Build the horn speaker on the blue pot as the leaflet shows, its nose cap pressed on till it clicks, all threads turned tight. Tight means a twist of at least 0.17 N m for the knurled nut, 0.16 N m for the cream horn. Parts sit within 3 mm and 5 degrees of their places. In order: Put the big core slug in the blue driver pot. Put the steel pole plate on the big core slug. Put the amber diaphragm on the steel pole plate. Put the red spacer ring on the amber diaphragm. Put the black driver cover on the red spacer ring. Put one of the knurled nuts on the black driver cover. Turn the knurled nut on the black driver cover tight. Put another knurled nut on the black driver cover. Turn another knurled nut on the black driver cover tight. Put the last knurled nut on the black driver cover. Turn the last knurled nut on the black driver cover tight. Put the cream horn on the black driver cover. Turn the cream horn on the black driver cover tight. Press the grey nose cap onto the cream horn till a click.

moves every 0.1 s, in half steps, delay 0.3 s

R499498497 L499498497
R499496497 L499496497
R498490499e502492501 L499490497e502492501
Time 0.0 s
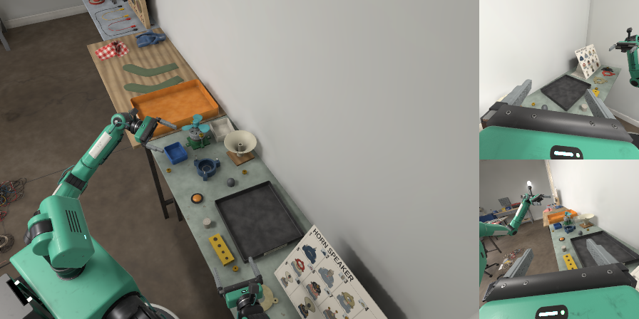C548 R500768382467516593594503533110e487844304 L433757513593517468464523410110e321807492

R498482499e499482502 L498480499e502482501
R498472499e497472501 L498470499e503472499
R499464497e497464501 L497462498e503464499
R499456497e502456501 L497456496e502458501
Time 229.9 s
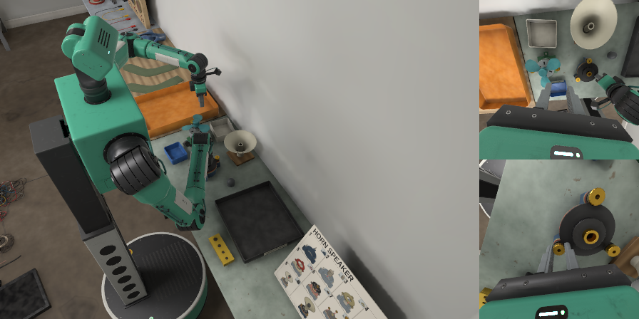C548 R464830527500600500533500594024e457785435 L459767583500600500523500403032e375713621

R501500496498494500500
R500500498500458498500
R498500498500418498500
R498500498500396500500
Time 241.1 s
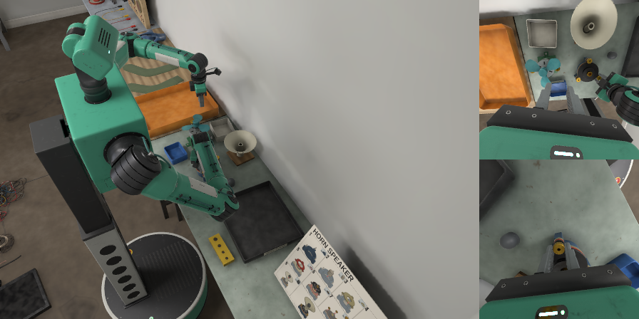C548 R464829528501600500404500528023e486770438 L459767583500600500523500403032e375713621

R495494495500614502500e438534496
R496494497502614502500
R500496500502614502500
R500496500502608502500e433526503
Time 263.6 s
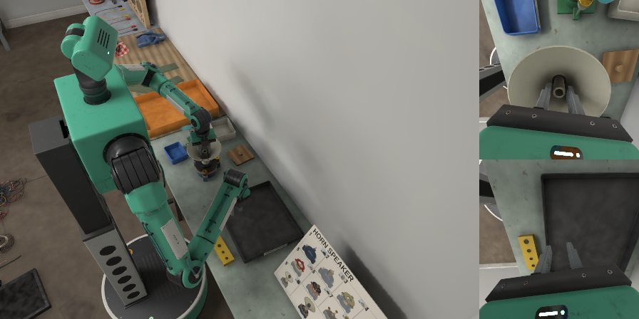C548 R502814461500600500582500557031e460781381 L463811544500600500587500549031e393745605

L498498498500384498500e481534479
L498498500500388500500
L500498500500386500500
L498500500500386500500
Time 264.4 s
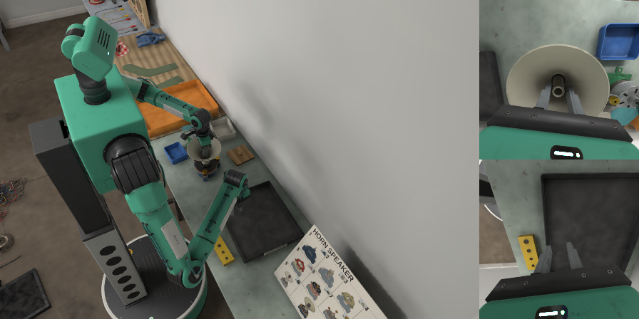C548 R502814461500600500582500557031e460781381 L462811544500600499445500583031e384761594

L498500500500386498500
L498500500500384500500
L498498500500384500500e488542442
L498498498502384500500
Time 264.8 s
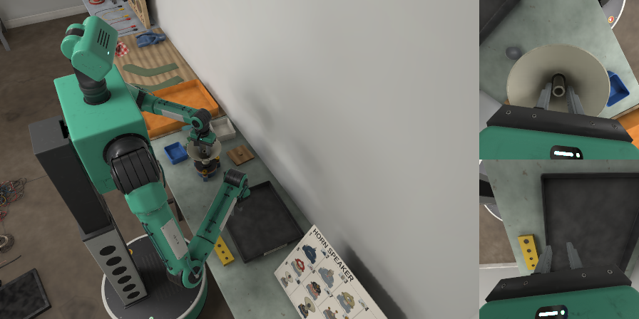C548 R502814461500600500582500557031e460781381 L462811544500600499401500516031e380770584

L498498500502412500500
L498500500500456500500
L498500500500488498469
hold
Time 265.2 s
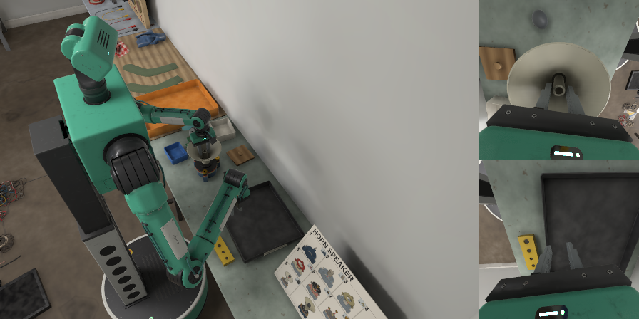C548 R502814461500600500582500557031e460781381 L462811544500600499421499439031e377778572

L498498500
hold
L498498500502526500500
L498498498502570500500e516470549
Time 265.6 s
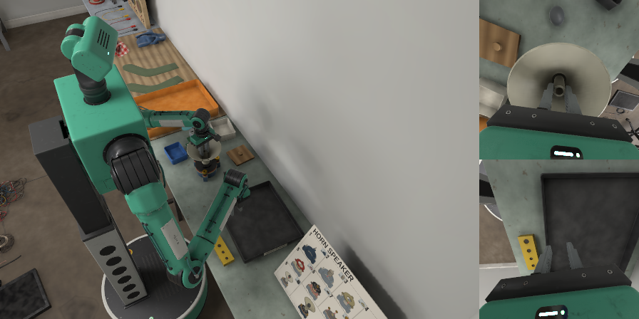C548 R502814461500600500582500557031e460781382 L462811544500600499428500431023e376779571

L498498498500604500500
L498498498500614500500
L498498498500616500500
L496498497500616500500
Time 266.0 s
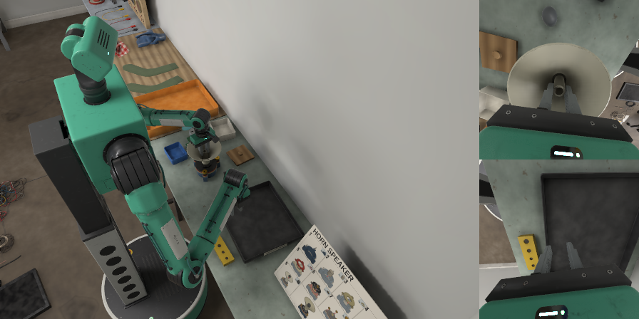C548 R502814461500600500582500557031e460781381 L463811544500600500410500457023e378774579

L496498497500616500500e525452552
L496498497502616500500
L494498497502618500500
L494498499502616502500
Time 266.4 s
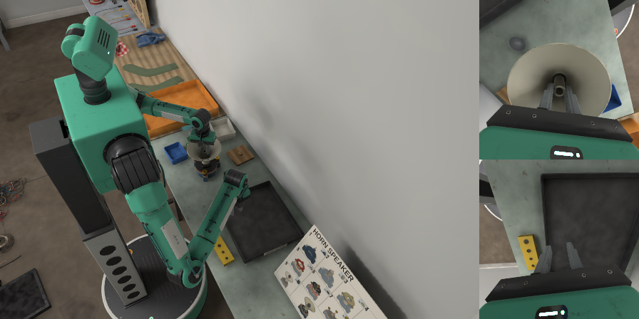C548 R502814461500600500582500557031e460781381 L463811544500600500407501538023e382765590

L494498499502616502500
L494498499502616502500
L494498499502616502500
L494498501502616502500
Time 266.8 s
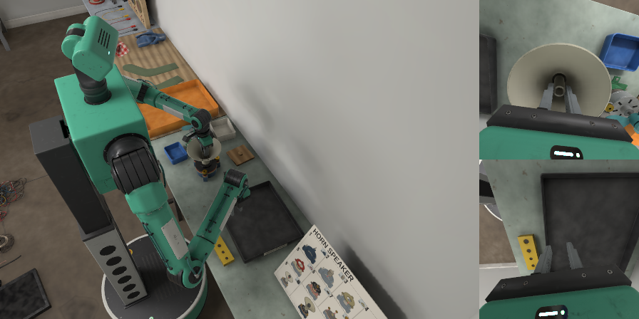C548 R502814461500600500582500557031e459781381 L463811544501600500467500594023e387756598

L494498501502616502500e527458526
L494498501502616500500
L494498501502614500500
L494496501502614500500
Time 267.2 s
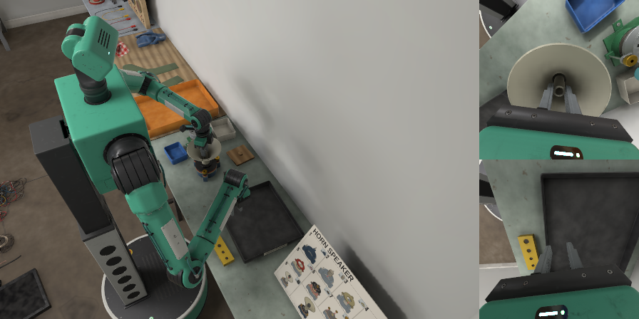C548 R502814461500600500582500557031e459781381 L463811543501600499548500588023e391748603

L496496501502616500500
L496496503502616500500
L496496503502616500500
L496496503502616500500
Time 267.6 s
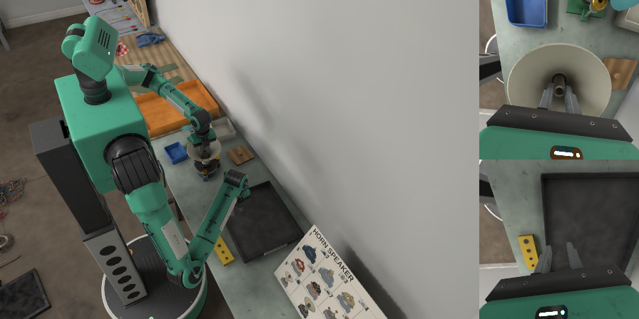C548 R502814461500600500582500557031e459781381 L463811543500600499597500524023e396741607

L496496501502614500500e527462512
L498496502502614500500
L498496502502614500500
L498496502502616500500
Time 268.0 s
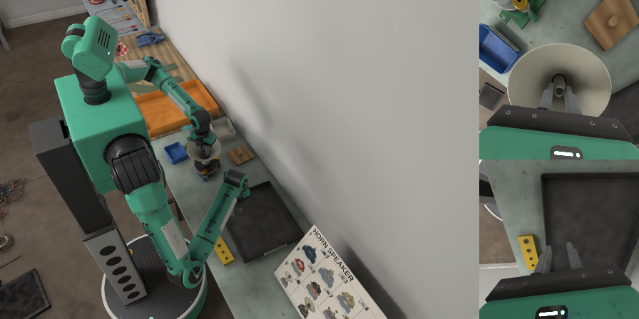C548 R502814461500600500582500557031e460781381 L463811543500600499576499435023e400734609

L498496502502592500500
L498496502502548500500
hold
hold
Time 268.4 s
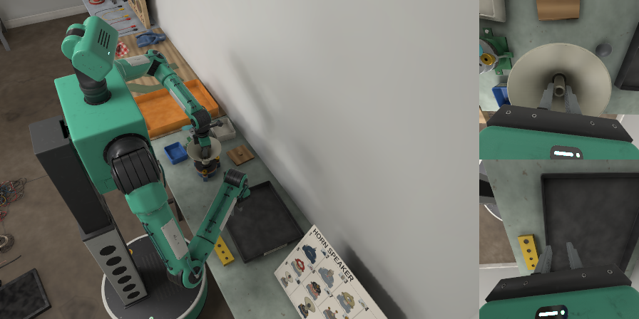C548 R502814461500600500582500557031e460781381 L462811544500600499515500401023e405727611

L498496500500500500510
L498496500500500500508
hold
hold
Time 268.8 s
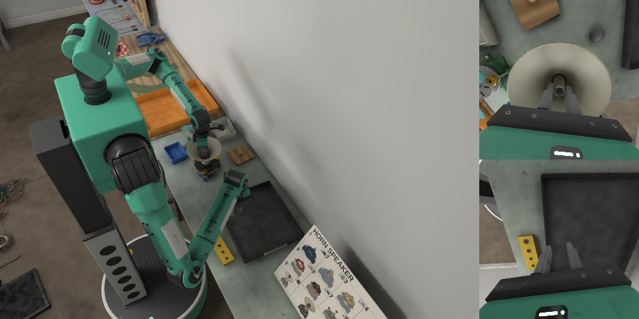C548 R502814461500600500582500557031e460781381 L462811544500600500504500400024e405727611

L500498498502492500500
L500498498502454500500
L498498498500414498500
L498500500500392498500
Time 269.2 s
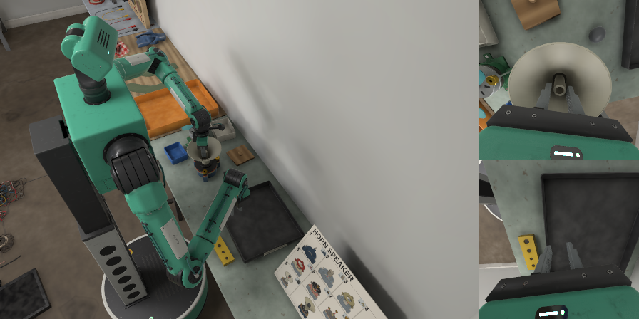C548 R502814461500600500582500557031e460781381 L462811544500600499504499400031e405727611

L498500500500388500500e483528494
L498500500500386500500
L500498500500388500500
L498498500500388500500
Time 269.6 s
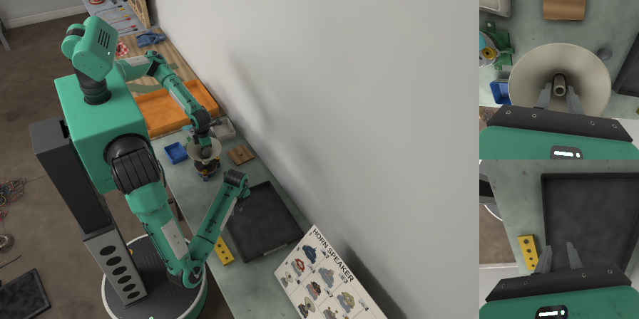C548 R502814461500600500582500557031e460781381 L462811544500600500560500420031e401732609

L498498500502388500500
L498498498502390500500
L498498498500388500500
L498500500500388498500
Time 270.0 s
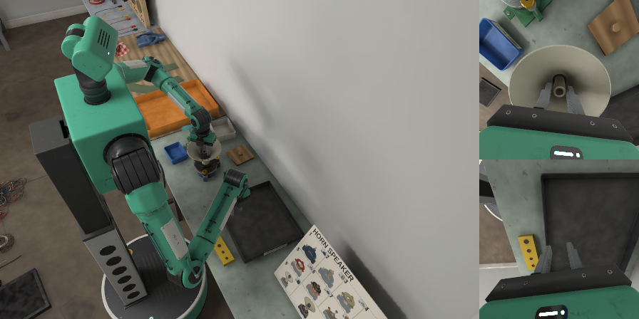C548 R502814461500600500582500557031e460781381 L462811544500600500599500488031e397739607

L498500500500388500500
L498498498500388500500e484530482
L498498498500388500500
L498498498502388500500
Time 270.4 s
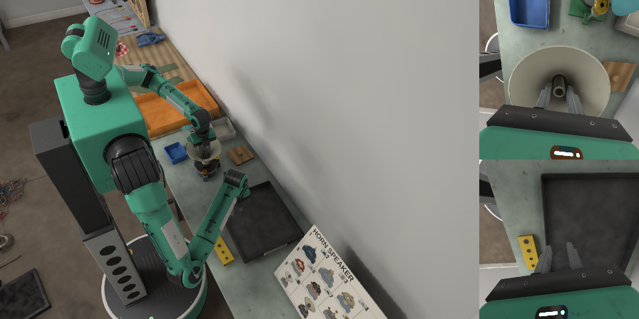C548 R502814461500600500582500557031e460781381 L462811544500600500577500563031e392747604

L498500498500388500500
L498498500500390500500
L498500500500388500500
L498500498502388500500e484536470
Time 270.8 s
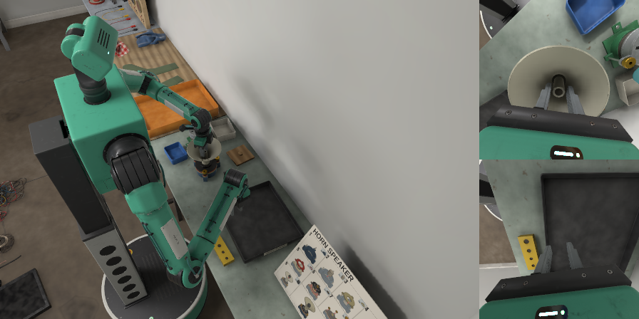C548 R502814461500600500582500557031e460781381 L462811544500600500498500600031e388754599

L500498498502388498500
L500498500502386498500
L498498498500386500500
L498498500500388500500e482542457
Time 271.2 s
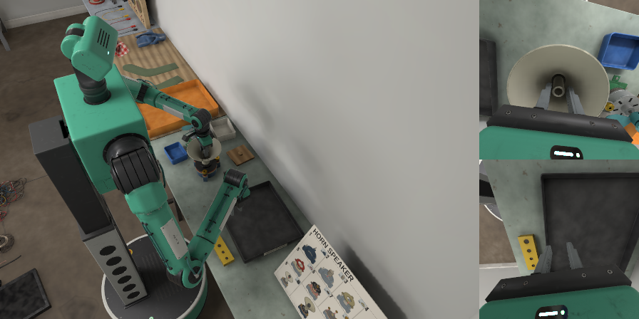C548 R502814461500600500582500557031e460781381 L462811544499600500434500575031e384761593

L498498500500388498500
L498500500500388498500
L498500498500396500500e485538446
L498500498502432500500
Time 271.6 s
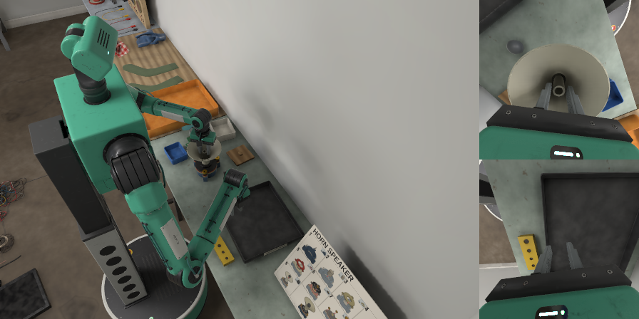C548 R502814461500600500582500557031e460781381 L462811544500600500400500504031e380770583

hold
hold
L498498500
L498498500500500500469
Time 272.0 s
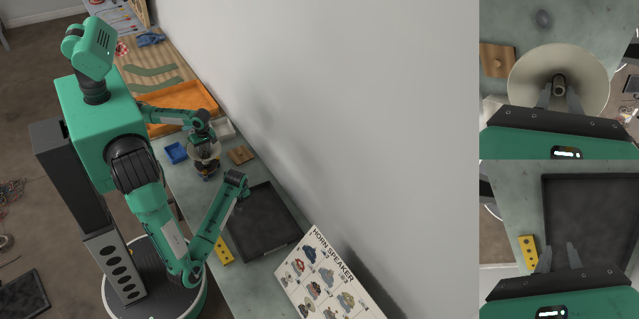C548 R502814461500600500582500557031e460781381 L462811544500600500416500446031e377776575

hold
hold
hold
L498498498500526500500
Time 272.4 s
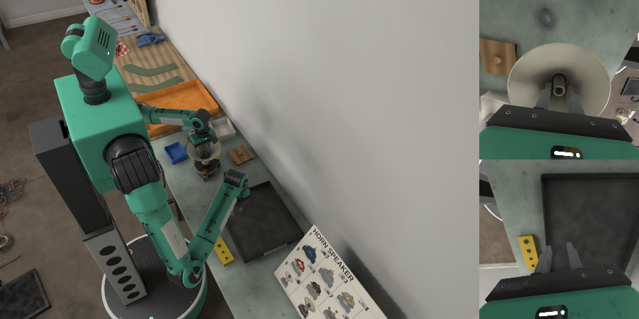C548 R502814461500600500582500557031e460781382 L462811544500600500416500446023e377776576

L498498498500570500500
L498498498500604500500
L498498498500614500500e522452560
L496498497500616500500
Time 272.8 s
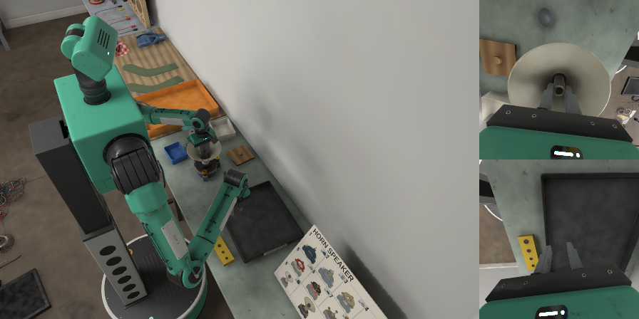C548 R502814461500600500582500557031e460781382 L463811544500600500409500457023e378774579

L496498497500616502500
L496498497500616502500
L494498497500614502500
L494498499500616502500
